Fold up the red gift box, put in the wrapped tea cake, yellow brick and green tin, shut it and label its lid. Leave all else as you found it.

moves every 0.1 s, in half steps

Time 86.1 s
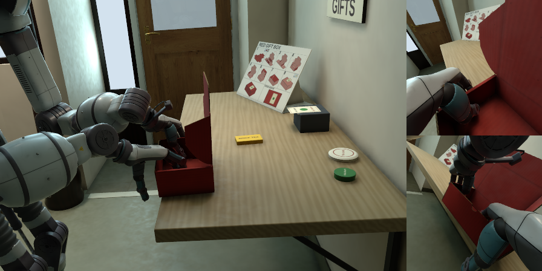C521 R460627485520597511584477549104t521496653i530620655m507621655e350577384 L474622529535593488478496402004t523454650i530427653m506432650e358600572

Rm500489503 Li499518493
Lm500503499
R499544496 Lt501474489
Rm500487502
Rm499487502
Rm499486502 Lt501474489
hold
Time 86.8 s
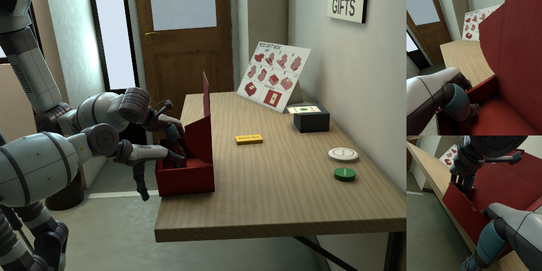C521 R460628486520597511583477550104t521496653i530620655m506622654e350577384 L475622530535593488478496403004t523454651i529428653m506433651e358600572

hold
Rm499485502 Lt500486495i500509497m500502499
Lt501500500i500501500m500501500
Lt500501500i500499500m500499500
Rm499485502
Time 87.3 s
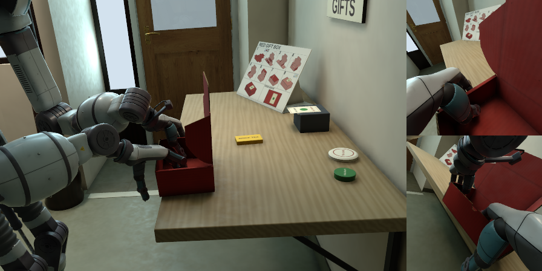C521 R460628486520597511583477550104t521496653i530620655m506621654e350577384 L474622530535593489478496402007t524458652i529428653m506433651e357600572

Rm499484502 Lt499499499i500498500m500498500
Ri499500500 Lt499499499i500498500m500498500
Rm500484503 L504502503502504500500t499501499i500496500m500495500
L504492501502510500500t498507501i500491501m500486503
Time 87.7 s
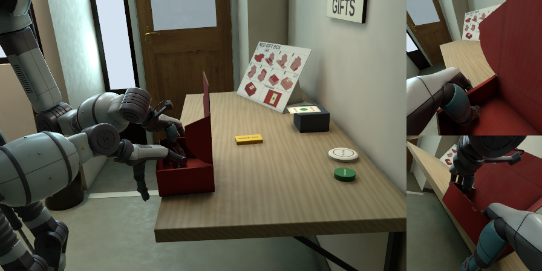C521 R460628486520597511583477550104t521496653i530620655m506621654e351577384 L475622531535593489477497403012t523460651i529425653m506430650e357600573

L508470501502516498500t498510501i500491501m500486503
L515446506501520494500t498510502m500490503e513492540
Ri500499500 L519442509499524490500t499505501i501497500
Rm500483503 L515456508494528483500t500504501i501495501m500495501
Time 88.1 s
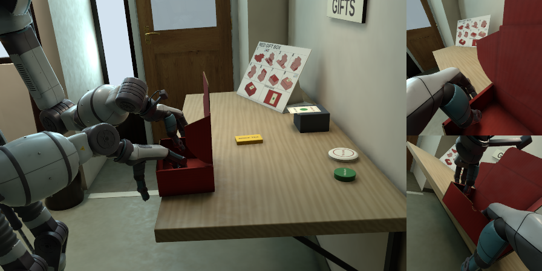C521 R460628486520597511583477550104t521496653i529620655m506621654e351577384 L477613532537592485465499406034t521470653i529416654m506416654e359598580

L509472505493532479500t500503500m500495500
L507478505491532477500m500496500
Rm499483503 L509478505491532477500i500498500
L511478506489530476500t500504500i500496500m500496500e472480585
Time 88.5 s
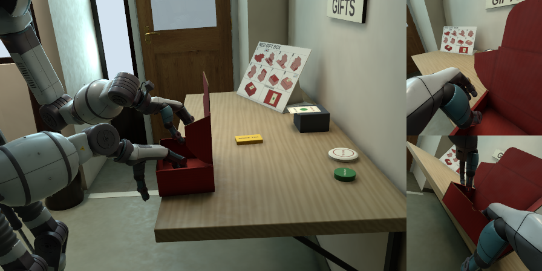C521 R460628486520597511583477550103t521496653i529619655m506621654e350577384 L478606532546584472445502416041t521473653i530411655m506411654e353596594

L511484506487530478500
Rm500482502 L509494505483530479500
L509502505478528481500t500502500i500498500m500498500
L509506507476528481500t500503500i500497500m500498500
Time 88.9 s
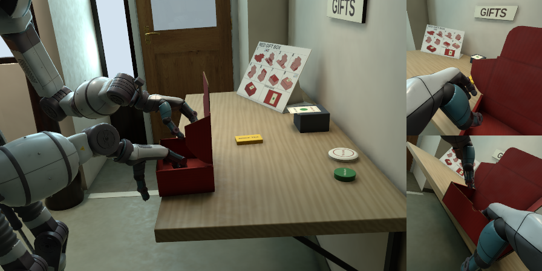C521 R460628486520597511583477550103t521496653i529619655m506620654e350577384 L480603532550574454430503429049t521477653i530407655m506407654e347591610

Ri500501500 L509508507476528481500m500498500
L509508507476528481500e476464571
L509510507476528483500
L511516508478526483500
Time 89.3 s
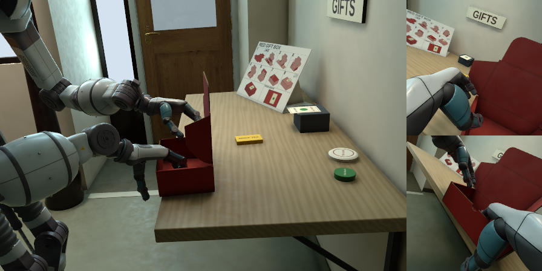C521 R460628486520597511583477550104t521496653i529620655m506620654e351577384 L481603533547559434418504444053t521479653i530405655m506405654e343584624

Rm500482502 L509526505482520485500
L506538503
L504542503
L502546500
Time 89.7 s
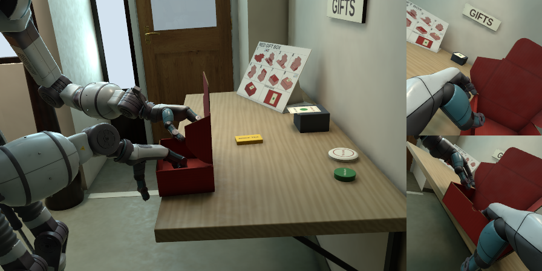C521 R460628486520597511583477550104t521496653i529620655m506621654e351577384 L482607533545550426413505451054t528480653i530405655m506405654e341583626

L504550503t493499500
Rm499481502 L504556503t489499500
L506560503t487501500i500499500m500499500e488512482
Rm500480502 L506568499504500499500t482501500e487516476
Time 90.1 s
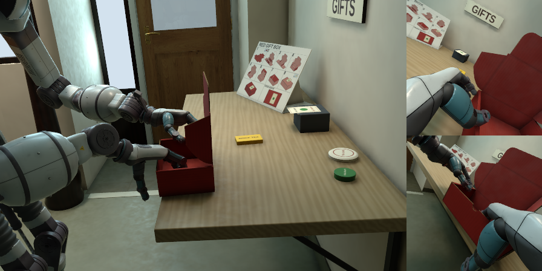C521 R460628486520597511583477550104t521496653i529620655m505621654e351577384 L481611533544549425413502451054t543479653i530405655m506405654e341583626

L508566497t475502500
Rm501479502 L507560495t470501501
Lt462501501
Rm501478502 Lt459501501
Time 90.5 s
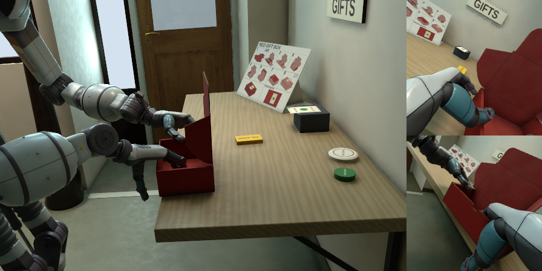C521 R460628486521597511583477550104t521496653i529620655m505622655e350577384 L481614534541549423412498452055t552480651i530404655m506404654e343581629

Lt456501501
R503544494m502477501 L509534491t456502501
R503546494m502476501 L510508489t455502500
R503548492 L510486489t456502499
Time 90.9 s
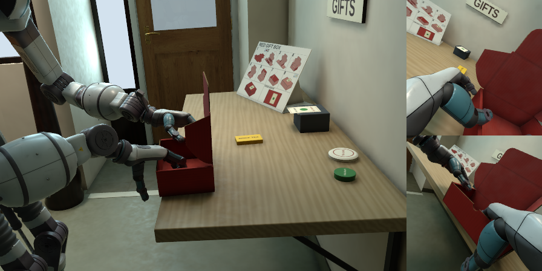C521 R460628486521597511583476550104t521496653i529620655m505622654e350577384 L481612533541550424412498452055t543480653i530404655m506404654e343581629

Rm502476501 L509470493t461502498
Ri501499500m501476501 L509468511511504491500t464502496
Rm500476502 L509472540516514500500t468500495e543434581
R497546495m499475502 L512482572521520511500e571384625
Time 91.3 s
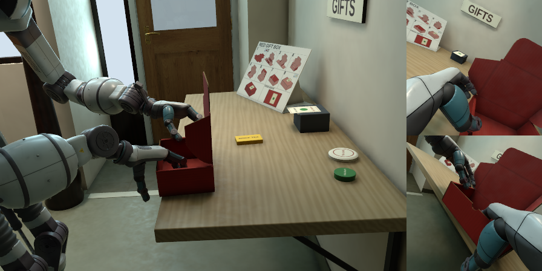C521 R460628485521597512583476550104t521496653i530620654m508621654e350577384 L482604533540554426411502454061t515486653i530404655m506404654e347578633

L513494593526524518500t480494495e582356635
L519502596527528520500t498492499i500503499m500502500e584348621
L523496578526530518500t518498503i499500500m500500501e586354595
Rm500477502 L541490556522532515500t520497503i500502500m500502500e582382560
